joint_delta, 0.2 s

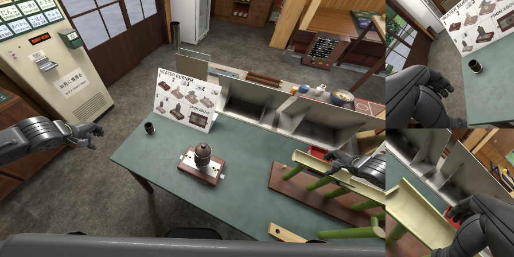R joints 87 100 -120 112 36 -35 69, 380 -507 218, 0 1 -100, 91 -41 0, 55, tips 13 7 105, 17 75 106, 3 75 105, -11 76 102, -24 71 92. L joints 102 93 -122 127 48 -46 50, 424 366 291, 0 1 -100, -100 1 0, 44, tips 12 -11 104, 18 -68 105, 3 -68 106, -11 -68 103, -23 -70 91. Torso joints 908. Base. Camera 127 1 768, 60 2 -80, 3 -100 0

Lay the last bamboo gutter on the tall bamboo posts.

R510547538548515408537521t500488500i500510500m500508500r500506500l501508498 L500500500500500500500499t500500500i500500500r500500500 B500500500
